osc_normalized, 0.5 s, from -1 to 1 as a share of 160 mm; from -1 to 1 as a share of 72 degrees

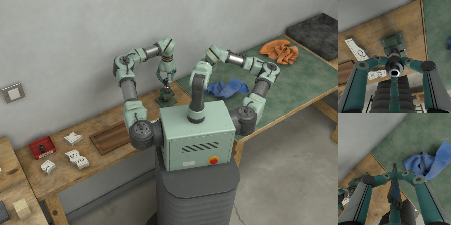R 572 -192 177, 46 3 -89, -66 -65 -37, 7, tips 0 -11 146, 10 6 146, -10 6 146. L 561 19 160, 0 1 -100, 56 -83 0, 35, tips 0 25 146, 22 -13 146, -22 -14 146. Base. Camera -965 295 1478, 69 -13 -71, -18 -98 0

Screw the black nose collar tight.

[0.001, -0.002, -0.001, 0.000, 0.000, 0.000, 1.00, 0.000, 0.000, 0.000, 0.000, 0.000, 0.000, 0.000, 0.000, 0.000, 0.000, -0.001, 0.000, -0.001, 0.000, -0.815, 0.72, 0.000, 0.000, 0.000, 0.000, 0.000, 0.000, -0.001, 0.008, -0.004, 0.000, 0.000, 0.000]
